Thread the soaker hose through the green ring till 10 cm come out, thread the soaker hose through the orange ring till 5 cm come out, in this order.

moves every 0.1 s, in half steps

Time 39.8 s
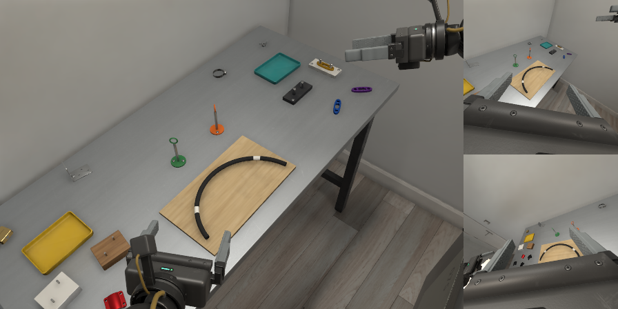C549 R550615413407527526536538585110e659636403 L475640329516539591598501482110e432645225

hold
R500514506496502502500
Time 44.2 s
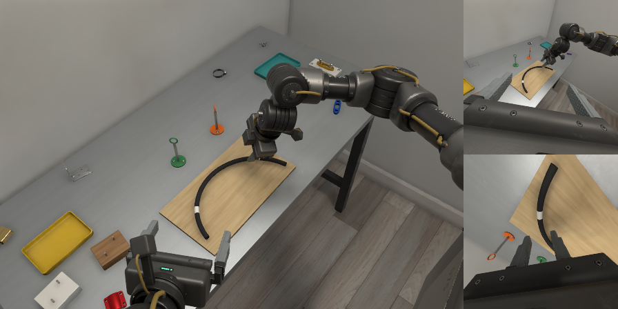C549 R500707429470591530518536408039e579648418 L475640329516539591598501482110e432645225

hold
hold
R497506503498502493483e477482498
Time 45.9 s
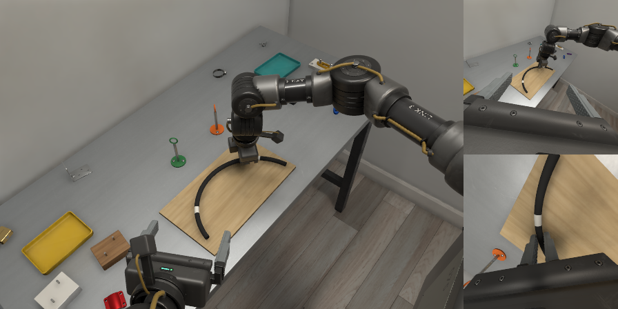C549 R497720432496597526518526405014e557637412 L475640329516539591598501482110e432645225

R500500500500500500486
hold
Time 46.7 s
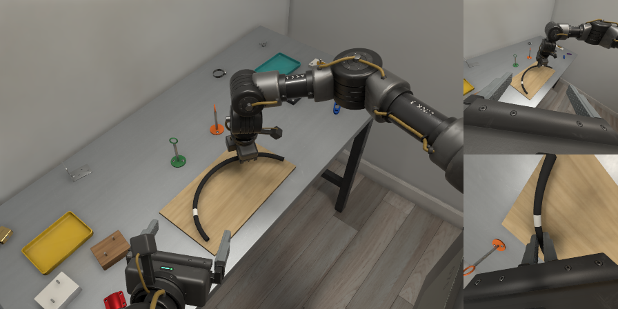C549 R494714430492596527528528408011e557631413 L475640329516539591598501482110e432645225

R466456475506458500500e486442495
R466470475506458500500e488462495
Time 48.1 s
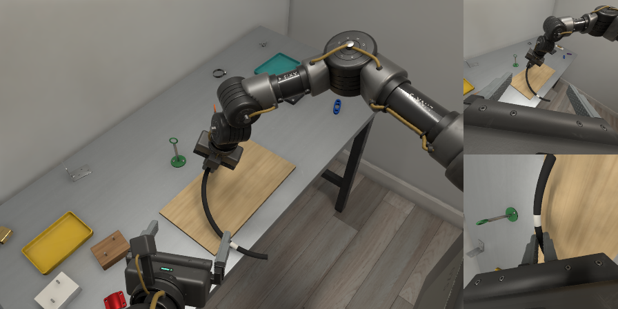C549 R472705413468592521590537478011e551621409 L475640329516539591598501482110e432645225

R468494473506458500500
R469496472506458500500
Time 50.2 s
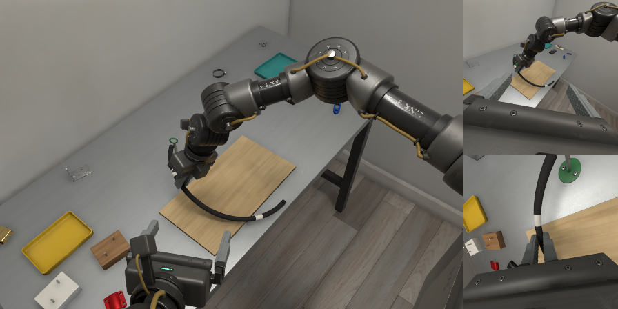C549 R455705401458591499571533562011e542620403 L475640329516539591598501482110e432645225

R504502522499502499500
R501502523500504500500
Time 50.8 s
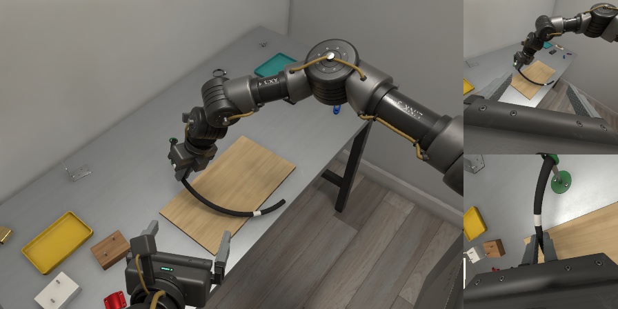C549 R454706407459591502575533558011e541621403 L475640329516539591598501482110e432645225

R481496526500526503500
R477496534499534504500
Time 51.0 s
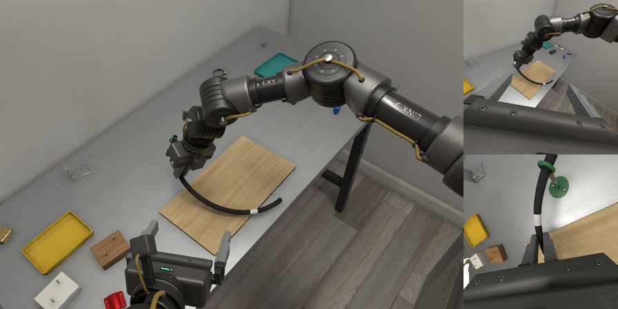C549 R452705410458591505579534552011e540622402 L475640329516539591598501482110e432645225

R476496538500538506500
R479494541503540506500
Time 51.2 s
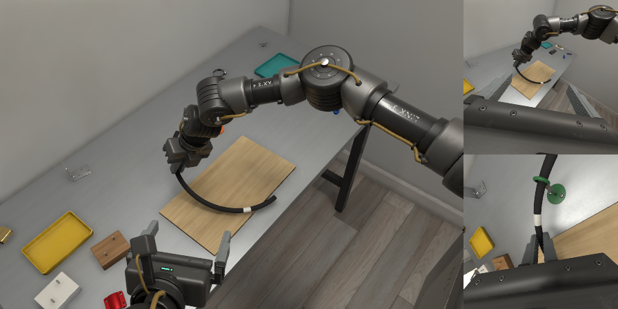C549 R450705413458590510584535541011e538623400 L475640329516539591598501482110e432645225

R482492543503540506500
R485492540503540506500
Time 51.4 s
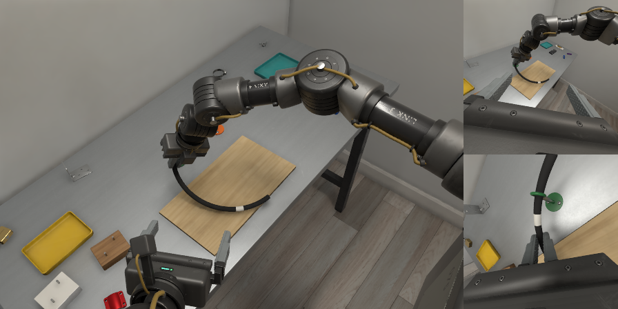C549 R448704417458589516588536530011e536624398 L475640329516539591598501482110e432645225

R489492542502540504500
R492492541503540506500
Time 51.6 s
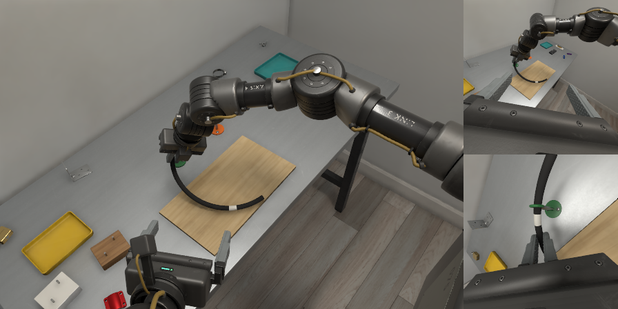C549 R447704421459588522591538518011e534625396 L475640329516539591598501482110e432645225

R496490543503540506500
R499490540504538504500
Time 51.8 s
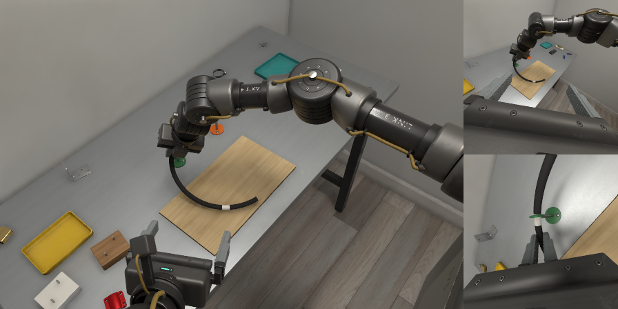C549 R446703425461587529592539506011e532626394 L475640329516539591598501482110e432645225

R502488534504532504500
R502492524503522503500
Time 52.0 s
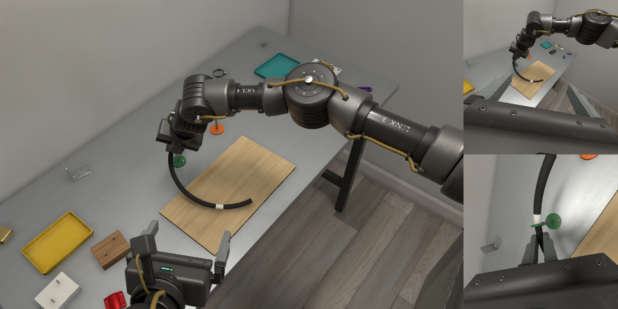C549 R446702429463587534591540496011e530626392 L475640329516539591598501482110e432645225

R501496514501512501500
R500498506
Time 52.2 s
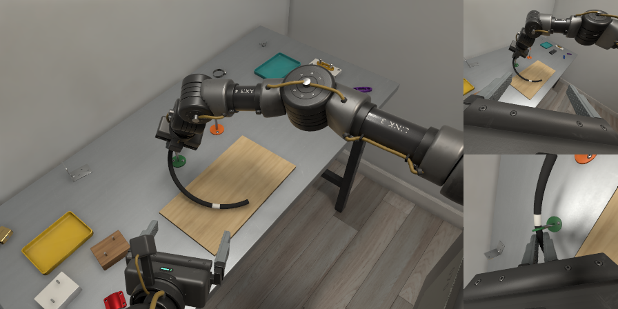C549 R446701431464586536591541492011e529626391 L475640329516539591598501482110e432645225

hold
hold
R501500499500500500533
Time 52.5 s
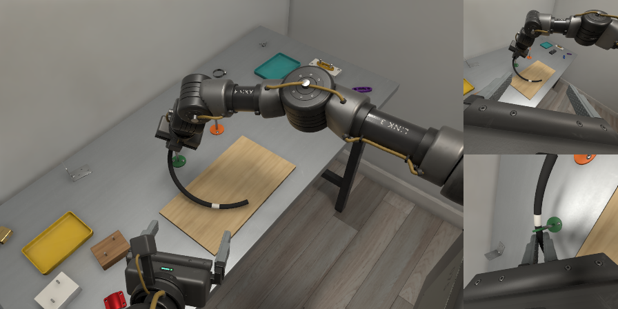C549 R446701431465586536591541491011e529627390 L475640329516539591598501482110e432645225

hold
hold
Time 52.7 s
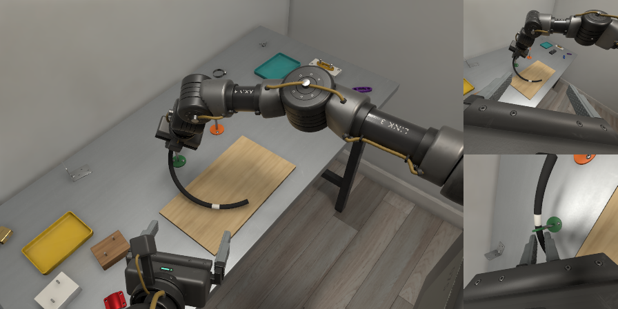C549 R447701431465586537591541491023e529627390 L475640329516539591598501482110e432645225

hold
hold
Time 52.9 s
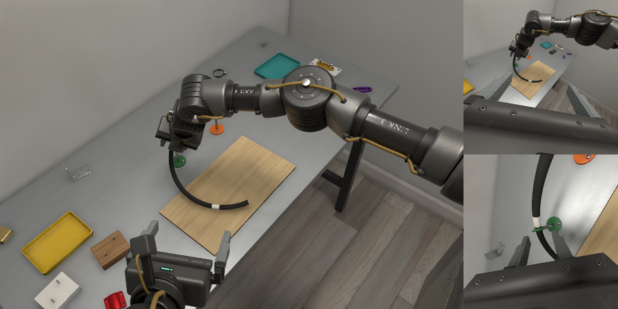C549 R447701431465586537591541491044e529626390 L475640329516539591598501482110e432645225

hold
hold
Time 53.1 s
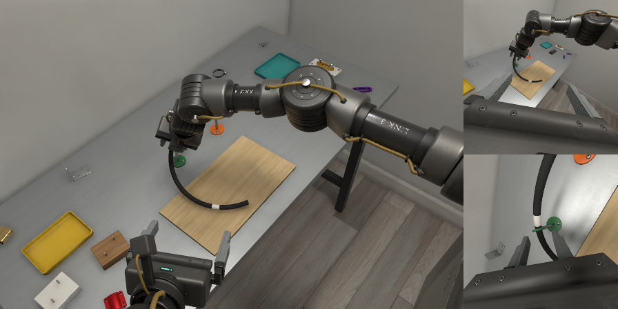C549 R447701431465586536591541491044e529626390 L475640329516539591598501482110e432645225

hold
R503496514502506504500
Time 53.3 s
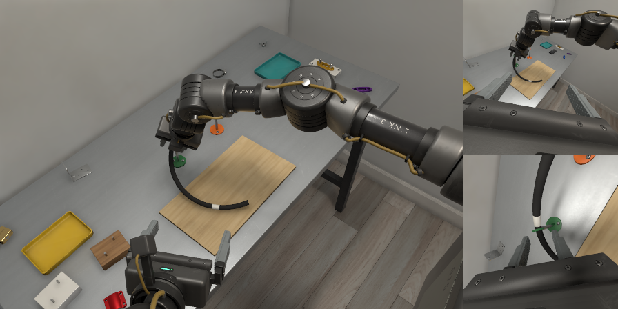C549 R447701431465586536591541491044e529626390 L475640329516539591598501482110e432645225

R505494527503510511500
R510492539504514517500e530496533 Le500498500
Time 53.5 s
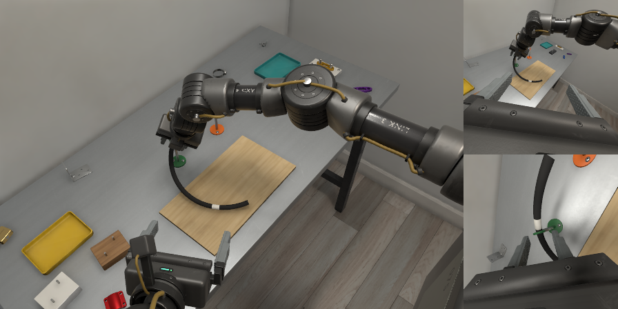C549 R447701433463585539589544489044e530627392 L475640329516539591598501482110e432645225

R512492543504516520500
R510492542504514517500
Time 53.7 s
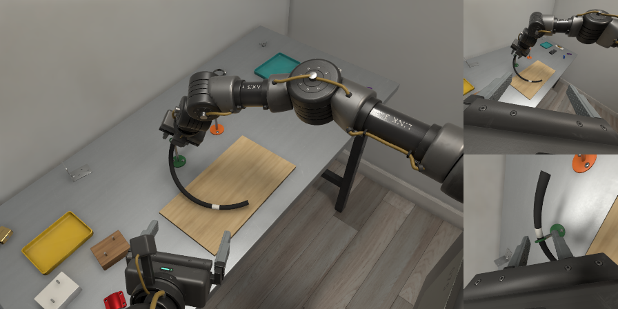C549 R448700437460582542586549485044e534626396 L475640329516539591598501482110e432645225

R507494531502512513500
R504496517502506507500
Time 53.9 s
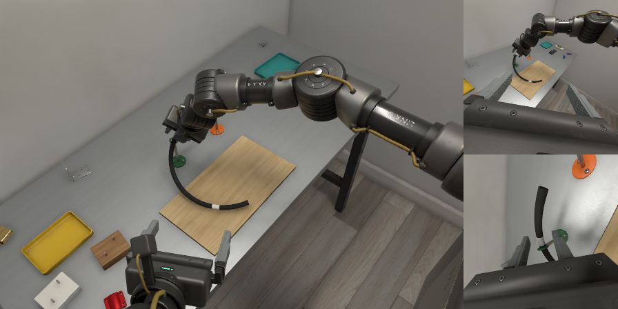C549 R449699440458580544583553482044e536627398 L475640329516539591598501482110e432645225

hold
hold
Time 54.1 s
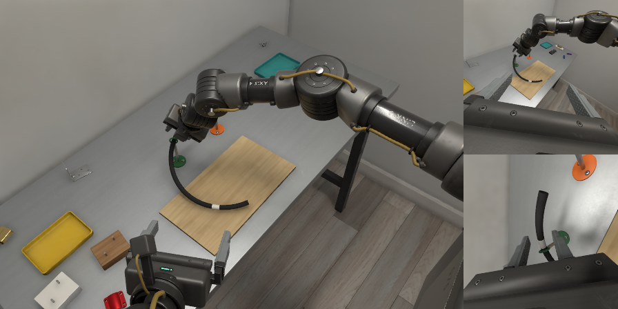C549 R449699441458579545582555481044e537627398 L475640329516539591598501482110e432645225

R500500500500500500460
R500500500500500500460
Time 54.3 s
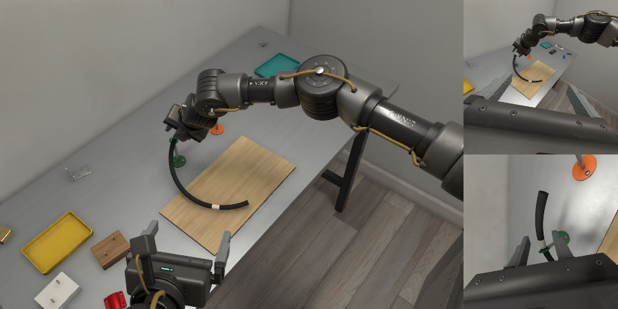C549 R449699441458579545582555481044e537627398 L475640329516539591598501482110e432645225

R500500500500500500460
R501500499500500500470
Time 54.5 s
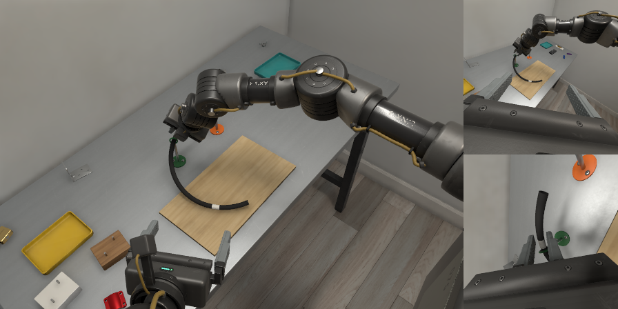C549 R449699441458579545582555481016e536627398 L475640329516539591598501482110e432645225

hold
hold
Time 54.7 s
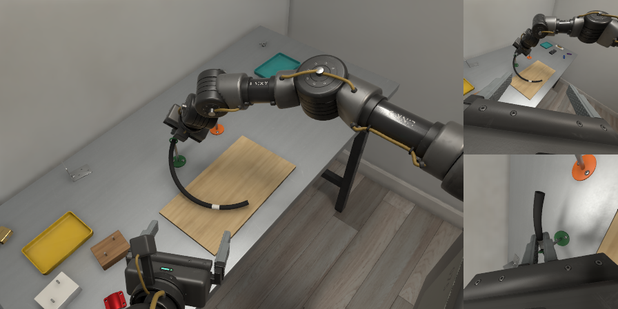C549 R449699441458579545582555481011e537627399 L475640329516539591598501482110e432645225

hold
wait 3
R502502510499506504500
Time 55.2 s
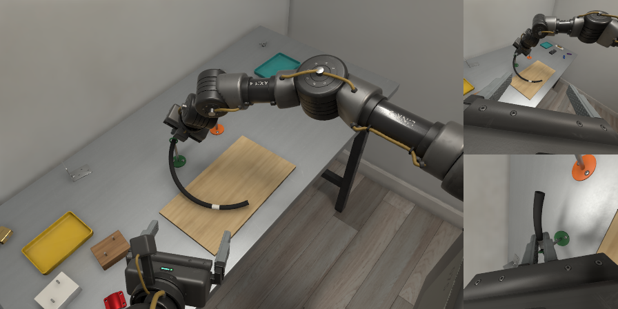C549 R449699441458579545582555481011e537627399 L475640329516539591598501482110e432645225

R502504521495514509500
R507508534494522513500
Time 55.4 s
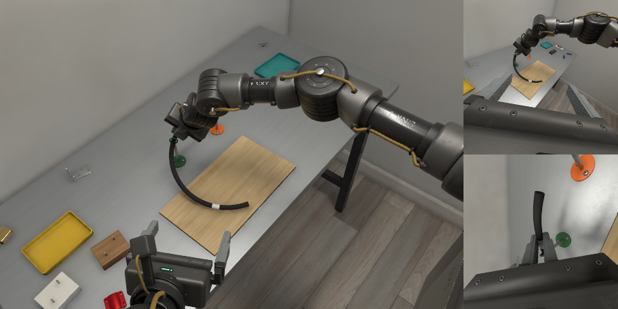C549 R449700443457578545578557475011e537628399 L475640329516539591598501482110e432645225

R511510545492528517500
R515512552492530520500
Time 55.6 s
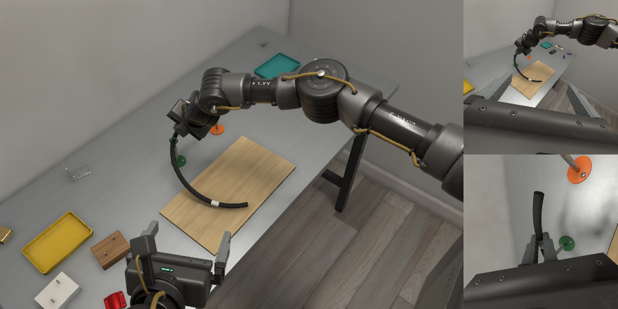C549 R451701448457577547572561467011e537629399 L475640329516539591598501482110e432645225

R517514556491530519500
R516512547494526516500
